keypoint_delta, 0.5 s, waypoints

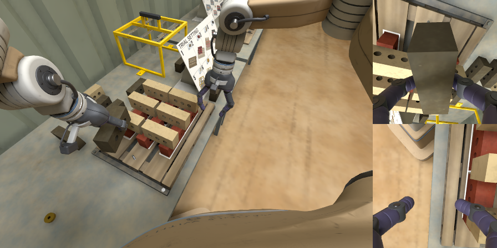R 93 422 378, -8 98 -17, -90 0 43, 53, tips 0 -35 146, 0 34 146. L -209 359 260, 4 93 37, -99 0 12, 33, tips 0 24 145, 0 -25 146. Base. Camera 612, 0 80 60, 100 0 0

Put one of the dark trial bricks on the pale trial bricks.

R501501500496499502504499498t500500500 L640456565550500503513499482t500469486i500543478 B500500500
